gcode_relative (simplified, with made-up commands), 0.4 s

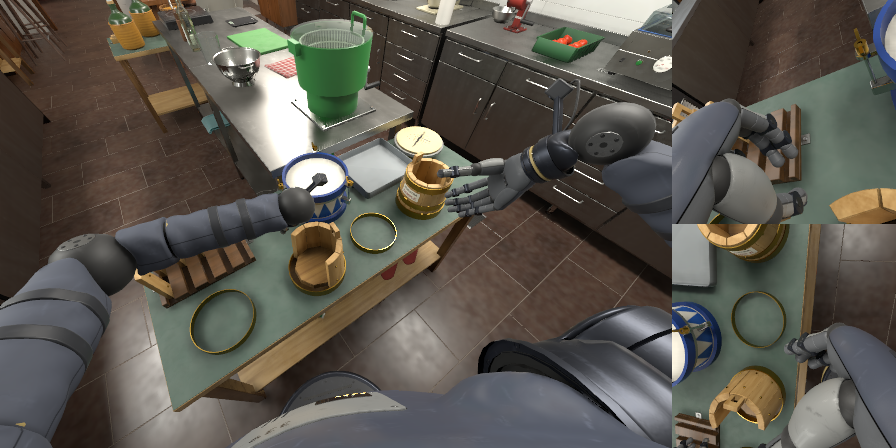R 414 -321 1176, 40 80 -44, 15 -53 -83, 96, tips 15 -12 123, 21 106 124, 4 106 125, -13 107 122, -28 104 102. L 549 41 984, 10 2 -100, -75 -65 -9, 27, tips 15 -25 124, 24 -68 125, 6 -68 126, -10 -41 63, -21 -39 57. Base. Head -14 53. Camera 122 -19 1527, 58 -14 -80, -24 -97 0

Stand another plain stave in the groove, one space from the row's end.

T2 G91 G1 X12.5 Y110.6 Z11.6 A-4.3 B-3.2 C19.5 S27.6
T2 M100 (ring) 0.1 0.4 0.9
T2 M100 (little) -0.1 0.3 1.1
